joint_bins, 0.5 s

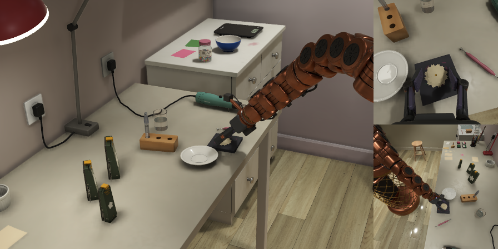R joints -19 21 34 15 38 4 97, 766 -226 773, 68 -7 -73, -11 -99 -1, 60. Torso joints 590. Camera 56 1158 1628, 47 -75 -46, -86 -51 -4

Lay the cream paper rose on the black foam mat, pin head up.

163 119 112 140 116 119 133 158 128
